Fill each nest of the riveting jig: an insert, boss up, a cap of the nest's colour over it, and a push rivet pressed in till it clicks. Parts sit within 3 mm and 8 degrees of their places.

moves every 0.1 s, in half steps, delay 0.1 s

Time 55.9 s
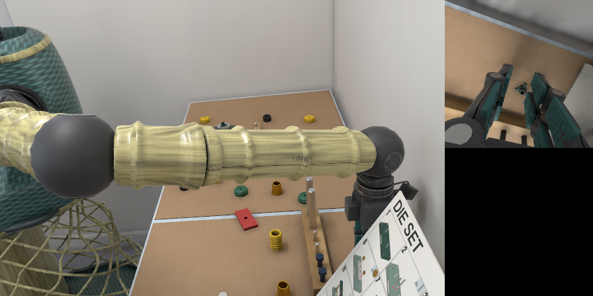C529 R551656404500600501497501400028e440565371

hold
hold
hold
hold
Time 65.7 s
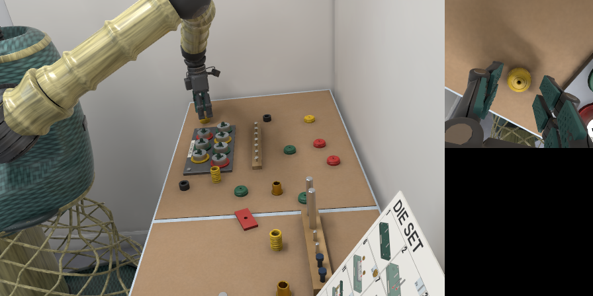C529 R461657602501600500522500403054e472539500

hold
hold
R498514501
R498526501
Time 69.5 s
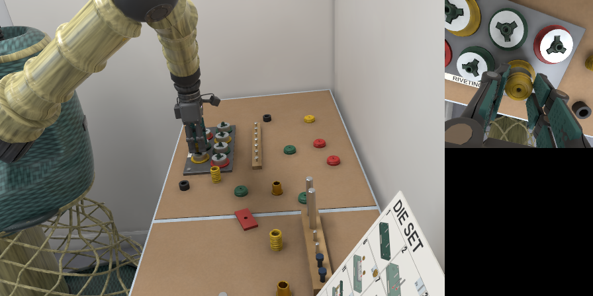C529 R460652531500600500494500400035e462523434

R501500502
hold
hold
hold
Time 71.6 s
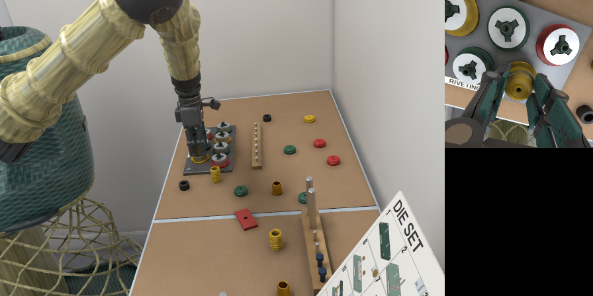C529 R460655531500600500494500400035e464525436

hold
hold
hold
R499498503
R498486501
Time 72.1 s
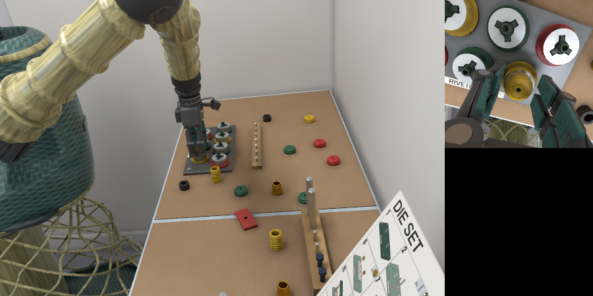C529 R460655531500600500494500400048e464525436

R504474498500500500496
R532472497e492498479
R565478497500500500491e498512474
R590488493500498500500e505522475
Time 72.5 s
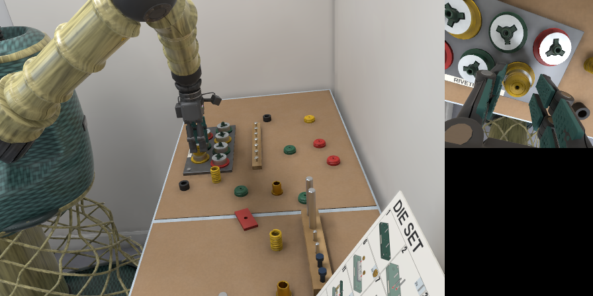C529 R463650531500600500494500400044e462524433

R599496493500496500494e511528481
R604502493e515530490
R604508493499498498500e517532494
R603512491499496498500e520532499
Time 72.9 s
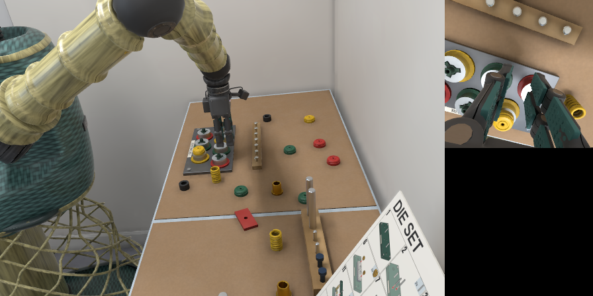C529 R484649529500600500496500400028e464530429

R599516493e521532505
R578520495499498498500e518528509
R550522498
R525514501501498497500
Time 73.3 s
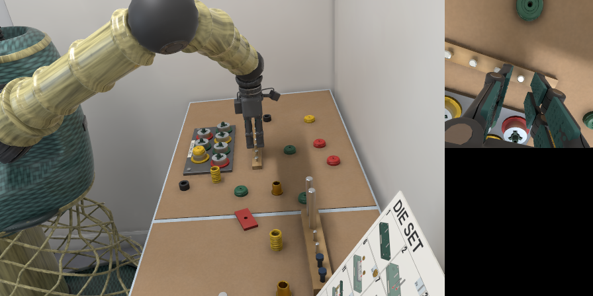C529 R505652527499600500498500400028e469537429

R507504501
hold
hold
R497510499500500500493
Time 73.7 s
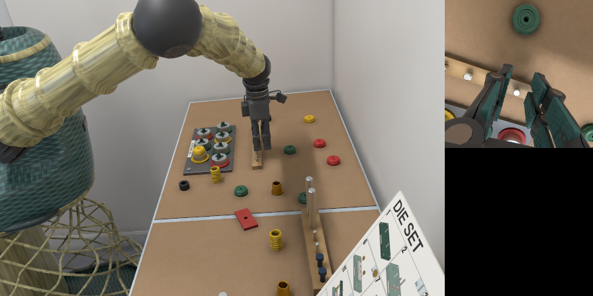C529 R508654527500600500499500400028e470538430

R498520496
R499520498
R500514500
R500508500
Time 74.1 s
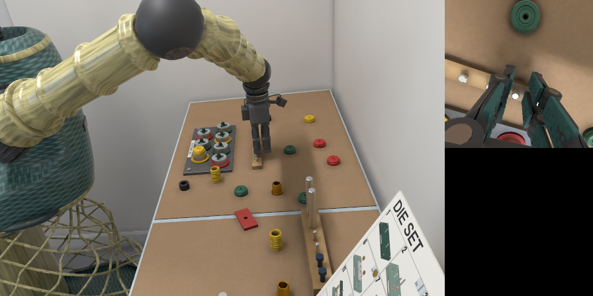C529 R508657527500600500499500400021e470539430

hold
hold
R498500501500500500479
hold
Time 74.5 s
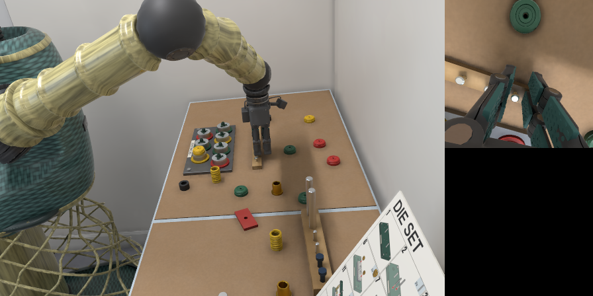C529 R508659527500600500499500400021e471540430

hold
hold
R500498500
R500494500
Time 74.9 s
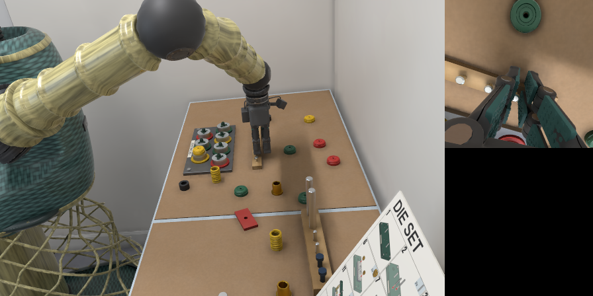C529 R508659527500600500499500400010e471540430

R500488500
R500482500e496496493
R495474503e494492492
R470468503e487480491
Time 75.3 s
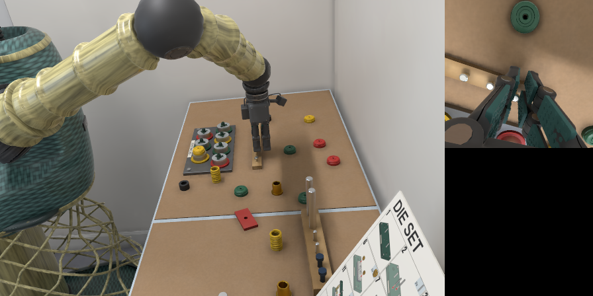C529 R508655527500600500499500400010e470539430

R441464507e479468490
R419466509e477464494
R409470509e478464495
R404478509e479468499
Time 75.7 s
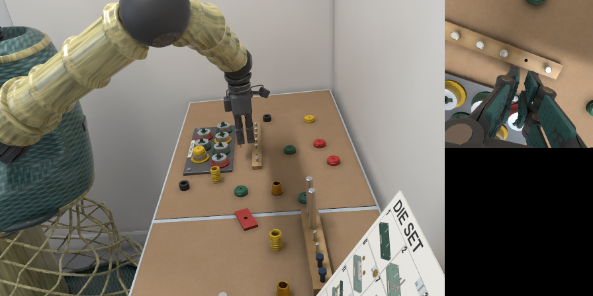C529 R494648528501600500499500400010e466533428

R402484509e481470503
R404488509e484472508
R409492509e488474512
R429502506e495484513
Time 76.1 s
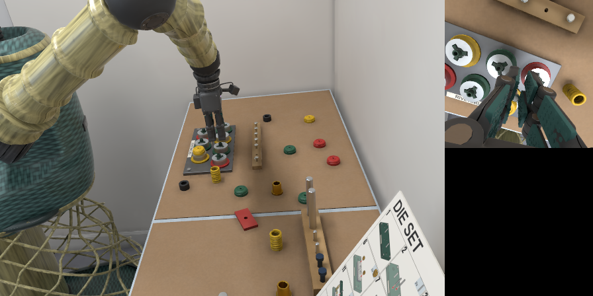C529 R473645530501600500499500400010e461525428

R453510505e500494513
R477508503e502500508
Re501502502
hold
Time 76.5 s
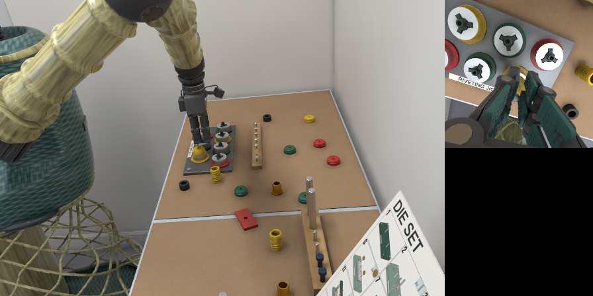C529 R464646531500600500499500400010e461523431

hold
R501502502
R501504502
R501506502
R501510502
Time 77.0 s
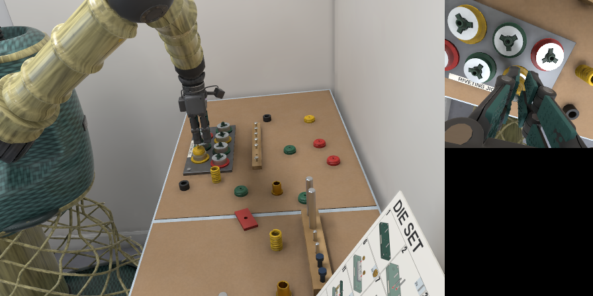C529 R464646531500600500499500400010e461523431

R501512502
R498510501
R498510501
R500512500
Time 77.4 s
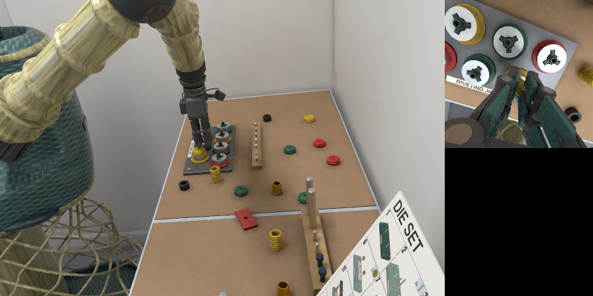C529 R464649532500600500499500400010e462523432

R500512500
R500510500e505508502
R500506500e504508500
Re501502502
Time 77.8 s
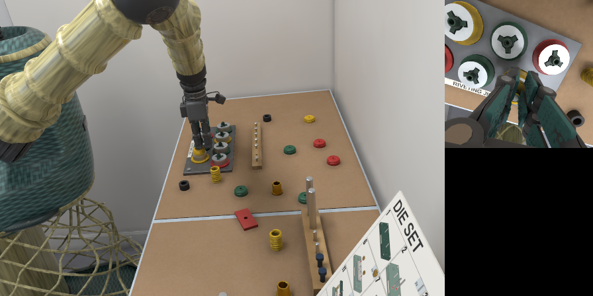C529 R464651531500600500499500400010e463525433

hold
hold
R498500501500500500510
R498500501500500500508
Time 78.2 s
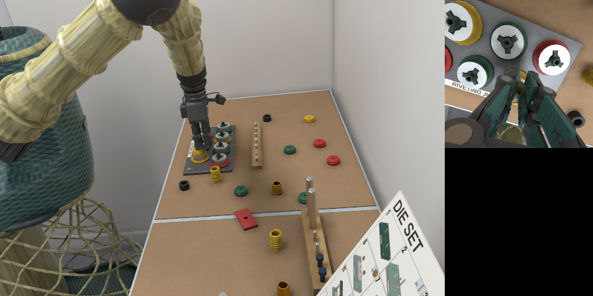C529 R464652531500600500499500400010e463525433

hold
R500500500
R500498500
R500490500
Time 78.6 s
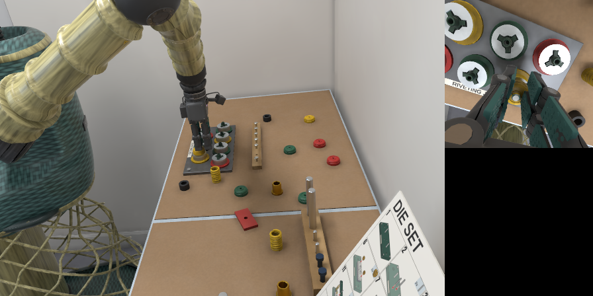C529 R464652531500600500499500400019e463525433

R500486500500500500481
hold
hold
hold
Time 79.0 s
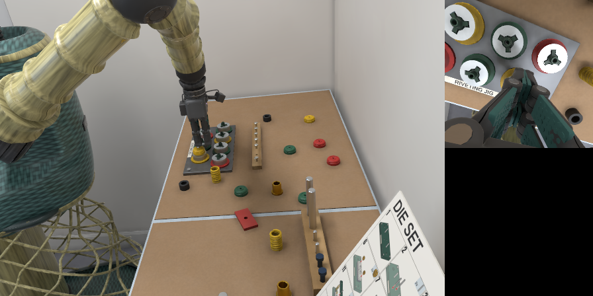C529 R464650531500600500499500400000e462524433

R501502502
R498508501
R498514501e506508504
R500514500e507510505
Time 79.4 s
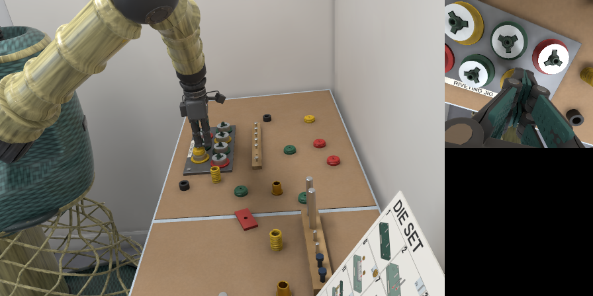C529 R464651531500600500499500400000e463524433

R500518500e508510507
R500522500e509510509
R500524500e509510509
hold
